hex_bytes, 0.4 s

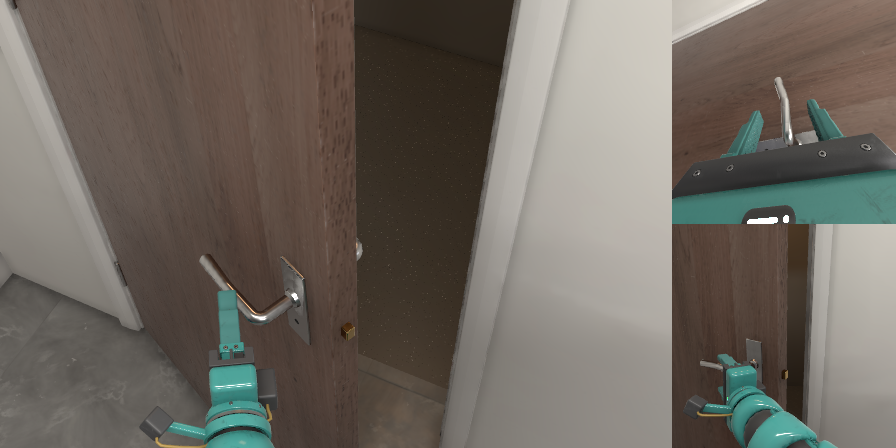R -144 856 512, -14 5 99, 7 -100 6, 62. Camera 1881, -2 80 60, 100 3 0

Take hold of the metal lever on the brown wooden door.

7F180FA24800800800999
